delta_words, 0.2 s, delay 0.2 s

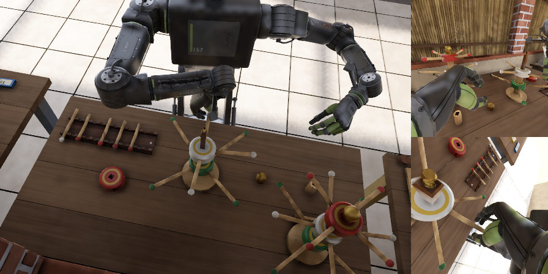R 54 857 616, 37 92 13, -91 33 24, 28, tips 15 25 125, 24 68 126, 7 68 126, -10 39 63, -21 39 58. L 393 811 552, -73 68 -10, 23 38 89, 30, tips 15 -24 125, 24 -69 126, 6 -69 125, -10 -40 66, -21 -39 60. Base. Camera 1073, 4 85 52, 100 -5 0

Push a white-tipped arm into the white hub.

R right 15 down 12 away 51 ccw 1 tipleft 3 open 2t500499500i500501500m500501500r500501502l500500502 L right 0 tipaway 0 close 1t500500500i500500500m500500500r499500500l500501499 B500500500
